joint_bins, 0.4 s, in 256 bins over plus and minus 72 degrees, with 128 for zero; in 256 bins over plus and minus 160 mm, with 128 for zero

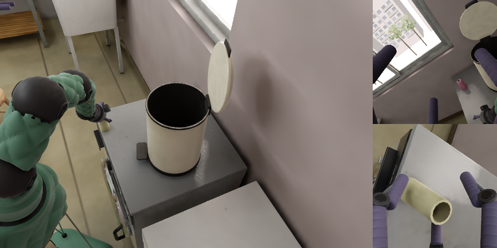R joints -3 41 75 45 28 -19 42, 596 -24 88, 58 16 -80, 77 21 61, 74. L joints -6 -36 28 126 94 39 48, 415 48 742, 64 -76 -7, -76 -63 -13, 102. Torso joints 490. Camera -161 -634 1155, 62 16 -77, 34 -94 8

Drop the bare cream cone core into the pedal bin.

128 128 127 128 129 128 127 85 128 128 128 128 128 128 128 255 128
